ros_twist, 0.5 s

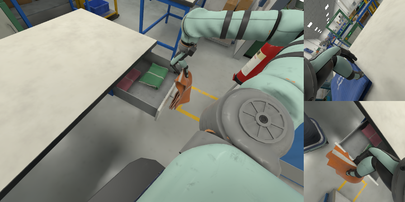R 309 -453 932, -58 -19 -79, 75 25 -61, 7, tips 12 21 106, 18 40 105, 7 41 106. L 467 359 1001, 17 0 -98, -98 0 -17, 38, tips 13 -14 104, 18 -64 105, 4 -65 105. Base. Head -43 49. Camera 139 -54 1308, 34 -45 -83, -67 -73 12

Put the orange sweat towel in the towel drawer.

right_twist: {linear: {x: 0.048, y: 0.016, z: -0.069}, angular: {x: 0.00, y: 0.00, z: 0.00}}
right_gripper: {position: 0.000}
right_thumb: {thumb_x: 0.000, thumb_y: 0.000, thumb_z: 0.000}
right_index: {index_x: 0.000, index_y: 0.000, index_z: 0.000}
right_middle: {middle_x: 0.000, middle_y: 0.000, middle_z: 0.000}
left_twist: {linear: {x: 0.000, y: 0.000, z: 0.000}, angular: {x: 0.00, y: 0.00, z: 0.00}}
left_gripper: {position: 0.038}
left_thumb: {thumb_x: 0.000, thumb_y: 0.000, thumb_z: 0.000}
left_index: {index_x: 0.000, index_y: 0.000, index_z: 0.000}
left_middle: {middle_x: 0.000, middle_y: 0.000, middle_z: 0.000}
cmd_vel: {linear: {x: 0.000, y: 0.000}, angular: {z: 0.000}}
head: {pan: 0.00, tilt: 0.00}
